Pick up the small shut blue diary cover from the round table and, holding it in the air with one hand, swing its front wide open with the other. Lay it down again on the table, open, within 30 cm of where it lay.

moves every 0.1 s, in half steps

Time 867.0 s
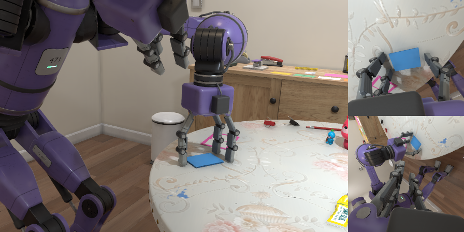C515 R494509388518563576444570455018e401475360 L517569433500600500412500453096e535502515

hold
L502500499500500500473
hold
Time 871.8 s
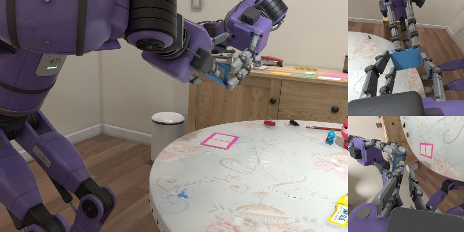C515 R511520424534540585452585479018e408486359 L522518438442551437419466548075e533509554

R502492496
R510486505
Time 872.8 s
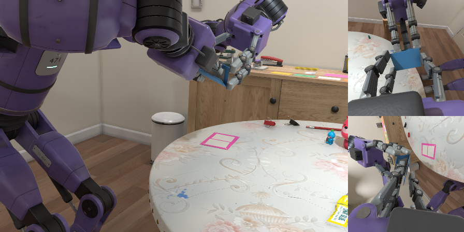C515 R513519428534540585452585479018e410486359 L523518439442551437419466548075e533508555

hold
hold
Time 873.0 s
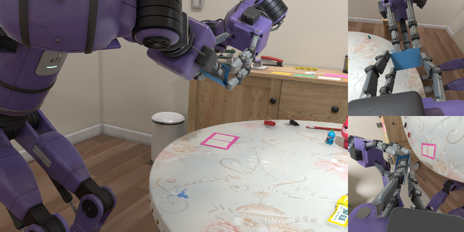C515 R513519428534540585452585479006e410486359 L523518439442551437419466548075e533508555

hold
hold
hold
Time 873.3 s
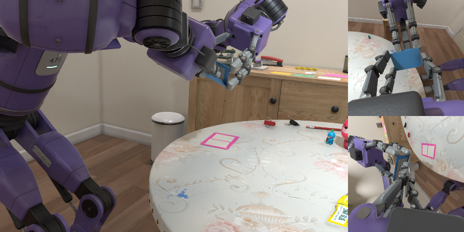C515 R513519428534540585452585479000e410486359 L523518439442551437419466548075e533508555

R500500497504500502500 L501498502497496505500
R502500496507500502500 L504498502493494511500
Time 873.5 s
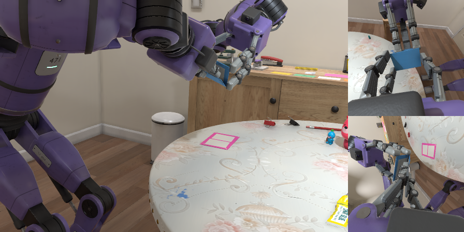C515 R513519428533539586452585480000e410487359 L523518439442550436419465547075e532509555

R503500495510502502500 L508498501489492515500
R505498493515502503500 L510494502486488520500
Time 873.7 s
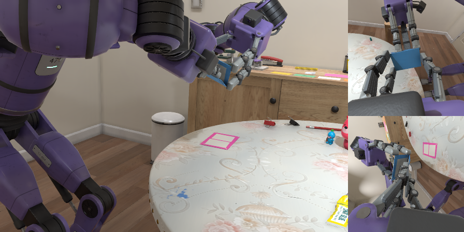C515 R513519427533536587451585483000e410488359 L523518439441544432419463546075e532511557

R505500493518502503500 L511494501484486524500
R505500493519504504500 L513496502482484525500
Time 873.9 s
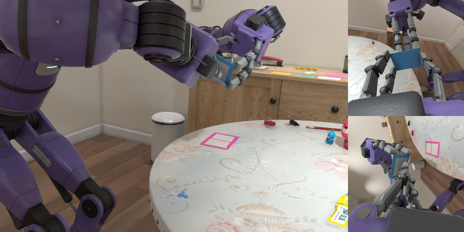C515 R514519426533531589450586489000e411490359 L525517439442534426420459544075e530515560

R504500492518504506500 L513496502481484527500
R505500493518504506500 L510496502481482527500
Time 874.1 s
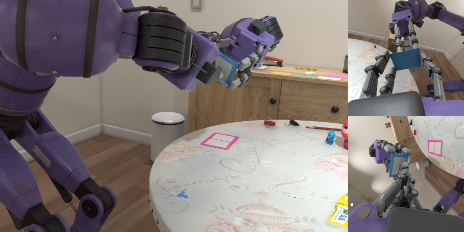C515 R514519425534525591447585496000e411492359 L526516439444523421422454542075e527520564

R503500495518506506500 L510496502482482525500e468564521
R503500495519506504500 L510496502482482525500e462580514
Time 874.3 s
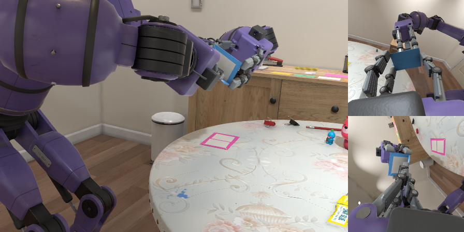C515 R515519425535520592445584503000e410494359 L527516440448512416424449540075e524526566

R505500493518508506500 L510498502479480525500e457582510
R503500495518508506500 L510498502479480525500e452584509
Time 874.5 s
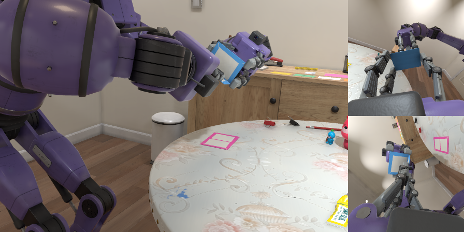C515 R515519424537514592444582510000e410496359 L528516440454501411426445538075e520535568

R503498495518508506500 L508498504481480527500e449582504
R502500496516508507500 L507500502482478525500e449572504
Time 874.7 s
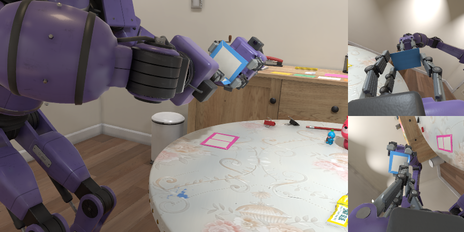C515 R515519424539509592442580517000e409497359 L530516440462491408428441536075e514544568

R502498496516508507500 L507500502482478525500
R503498497516510507500 L507500502482478525500
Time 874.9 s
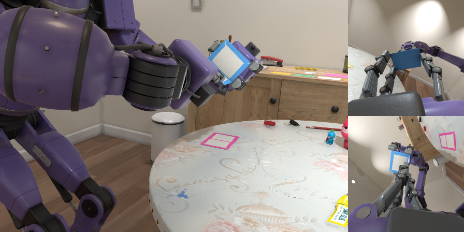C515 R516519423541504591441577523000e408499359 L530515441471481406431436534075e509550569

R503496497516510507500 L504500502481478524500
R500496497516510507500 L504500502482478523500e438564492
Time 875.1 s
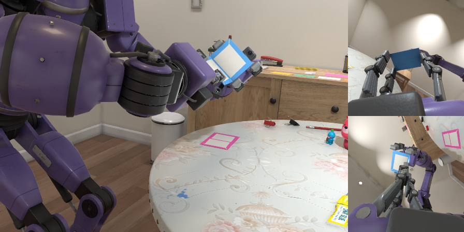C515 R516518423545500590439574530000e407500359 L531515441481473406434432533075e503556569

R500498497515510508500 L503500503484476524500
R502496499515510508500 L504500502484476524500
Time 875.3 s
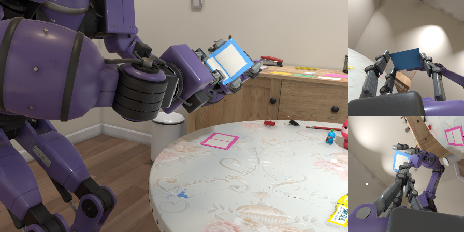C515 R516518423548497588438570536000e405500359 L531515441492466406437429531075e496563569

R502496499514512507500 L503500500485476523500
R500496500514512507500 L501498502485476523500
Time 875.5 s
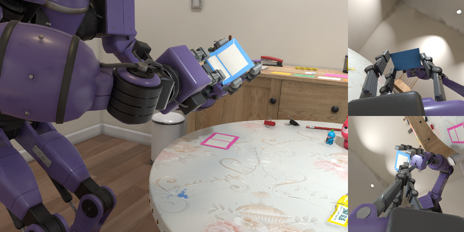C515 R516517422552494585438566543000e403501359 L532515441504460408441425530075e490567567

R500496500514512507500 L500500500485474523500
R500496500512512508500e483494499 L500500500485474523500
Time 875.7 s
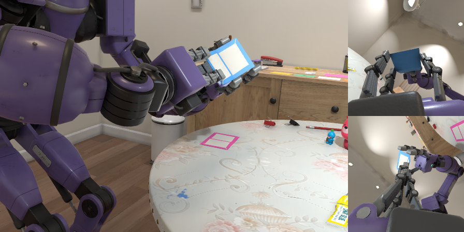C515 R516517422556491582438562549000e401502359 L532515442517456412445422528075e484572566

R500496500512512508500 L499500498487476522500
R500494500512512508500e483488499 L499498498487476522500
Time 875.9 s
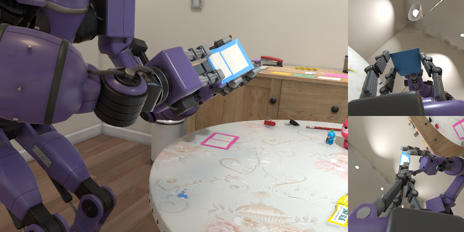C515 R516516422560489579439557554000e399501358 L532515442530454416449419527075e479576563

R500494500512512508500 L499498498488476520500
R501494502509510508500e489488499 L499498498490480519500
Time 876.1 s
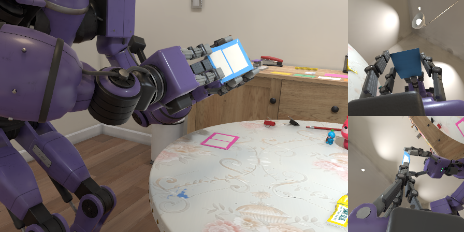C515 R516515422564488576440553560000e397499358 L532515442541453422453416526075e474579559

R501496502508508506500 L499498498493486514500
R500498500505506503500e494490500 L499498498495490510500
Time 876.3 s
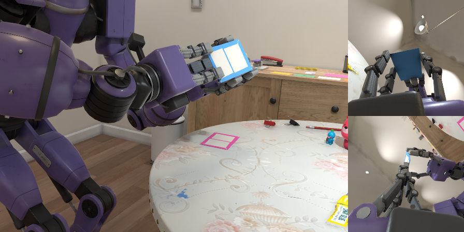C515 R516515422567488573440549563000e396498358 L532515442549454426456414525075e471581556

hold
R500500500
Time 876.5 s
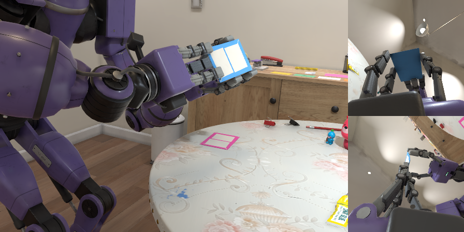C515 R516515422568487572441548565000e396497358 L532515441552454428457413524075e470582555

L500500500498500501500
hold
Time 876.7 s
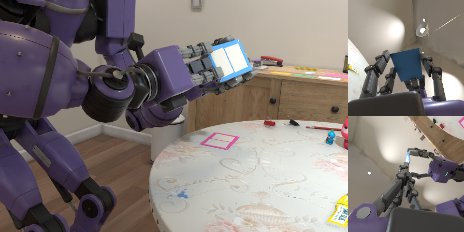C515 R516515422568487572441548565000e396497358 L532515441552454428457413525075e470582555

hold
L500498500498502501521
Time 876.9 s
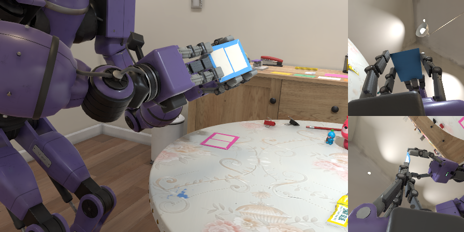C515 R516515422568487572441548565000e396497358 L532515441552454428457413525075e469582554

hold
hold
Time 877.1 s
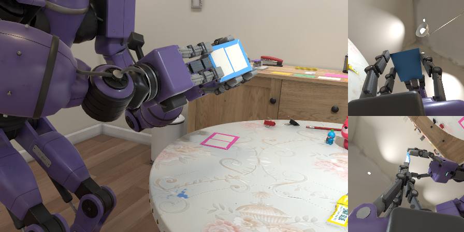C515 R516515422568487572441548565000e396497358 L532515441552454428457413525075e470582555

hold
hold
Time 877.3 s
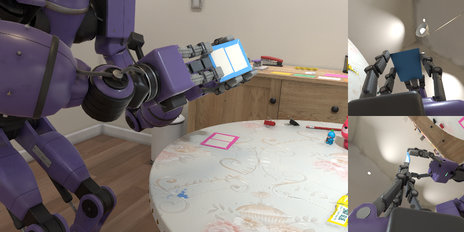C515 R516515422568487572441548565000e396497358 L532515441551454428457413525079e470582555

L500502500500500500500
hold
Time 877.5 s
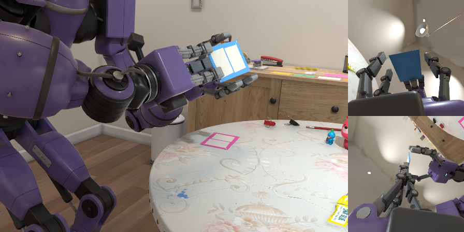C515 R516515422568487572441548565000e396498358 L532515441551454428457413525096e470582555

hold
L498500501
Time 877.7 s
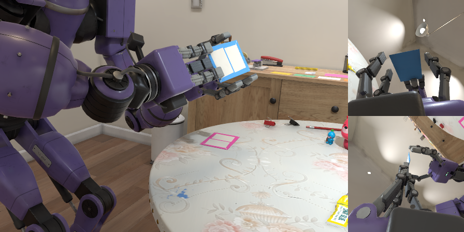C515 R516515422568487572441548565000e396498358 L532515441551454428457413525096e469582555

R500500497494500500500 L495502507
R499502493487502500500 L490502516
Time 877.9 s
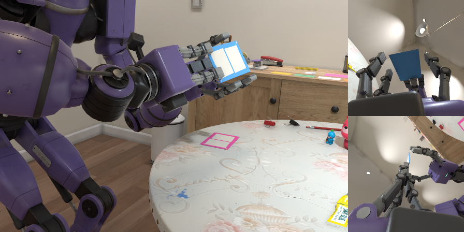C515 R516515422568489572441550563000e396497358 L531515442552454428457413525096e469582555

R497506490480502498500e487490500 L485502529
R497510487475502498500e484490500 L481504537
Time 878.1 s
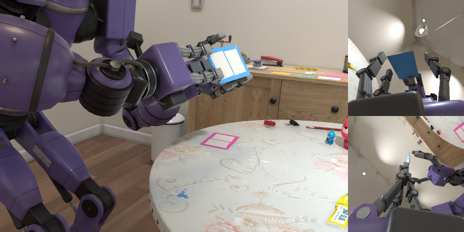C515 R516516421569494572442556559000e395496358 L529515446552454428457413525096e466582558

R496516483472504498500e484480500 L484504543
R496520483469504497500 L489504549
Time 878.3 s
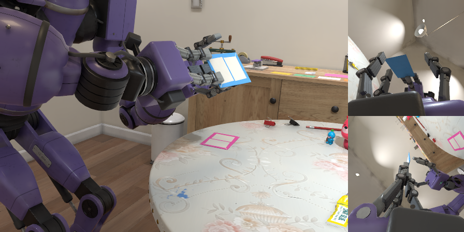C515 R515518419570501571444563554000e393494358 L527516451552454428457413525096e463582562

R497526484466504497500 L493500553
R497530484466504497500 L497498555
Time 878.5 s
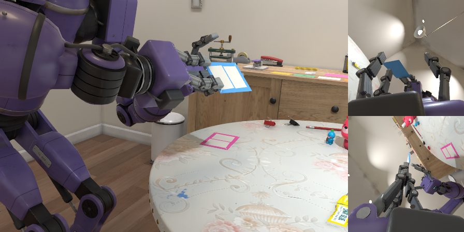C515 R515520417571508570445568548000e392491358 L527516455552454428457413525096e460581567

R496534483466504497500 L504496554
R496538485466504497500 L510496555
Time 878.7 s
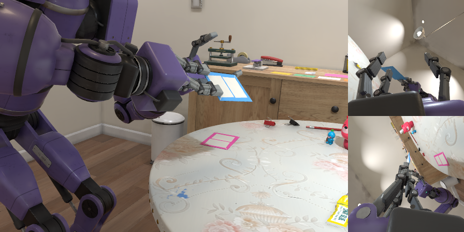C515 R515525415572517567447576537000e391490358 L527516463551454428457413525096e457579572

R496542485466504497500 L515492558
R497544487466504497500e491498502 L519490560
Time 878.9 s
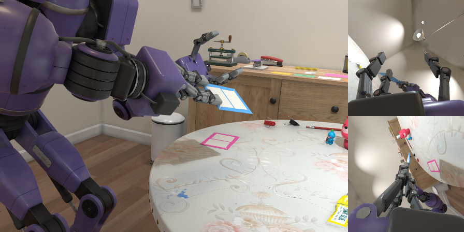C515 R514529414574525563449581528000e390488359 L529515469551454428457413525096e455578577

R497546487465504498500e493502501 L524490556
R495550488466504497500e497496500 L526490549
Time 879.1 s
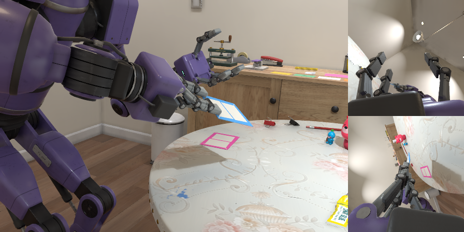C515 R514535412575532558450585518000e389489359 L531514475551454428457413525096e452575581

R495552488466504497500 L522492539
R497548487466504497500 L516492528
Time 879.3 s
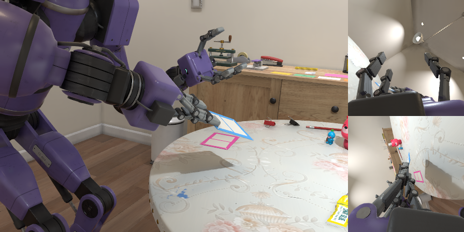C515 R513540411576538553452587508000e390488359 L534513479551454428457413525096e452574584

R495548488466504497500 L509496514
R495548488466504497500 L504498505
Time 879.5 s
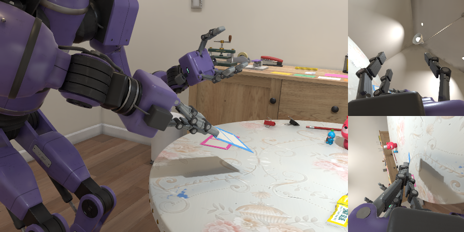C515 R513545410578543546453588497000e390486359 L534512480551454428457413525096e452574584

R497548490469504497500
R495546491473504499500 L500500500
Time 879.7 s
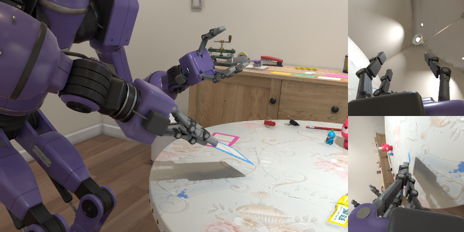C515 R513551409579546540454588488000e393484359 L534512481551454428457413525096e452574584

R496544493479502500500
R498542494484502500500
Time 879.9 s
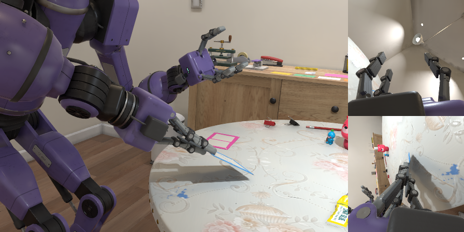C515 R512555408579549536454587482000e396481359 L534512480552454428457413525096e452574584

R499540496
R499536498497500500500
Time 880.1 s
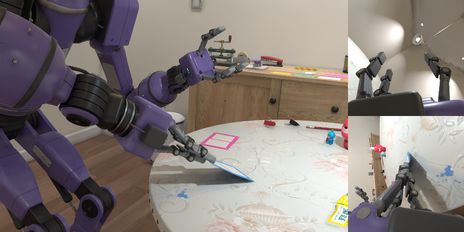C515 R512559408579550535454587480000e398482359 L534512480552454428457413525096e452574584

R499530498
R500522500
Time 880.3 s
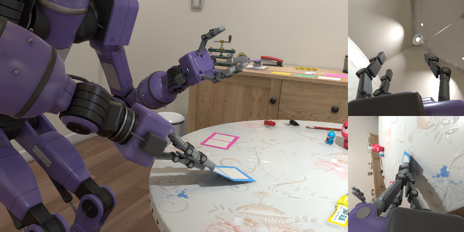C515 R512562408579550535455587480000e398485359 L534512480552454428457413525096e452574584

R500516500
R500510500
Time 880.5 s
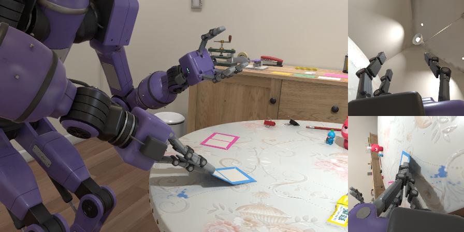C515 R512564408579550535455587480000e399486358 L534512480552454428457413525096e452574584

R500506500
hold
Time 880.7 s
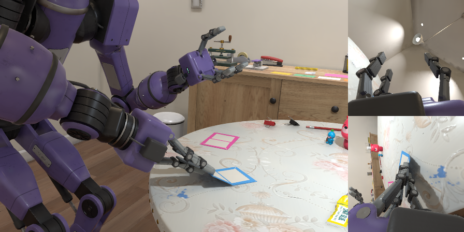C515 R512564408579550535455587480000e399487358 L534512480551454428457413525096e452574584

hold
hold
R500498500500500500510
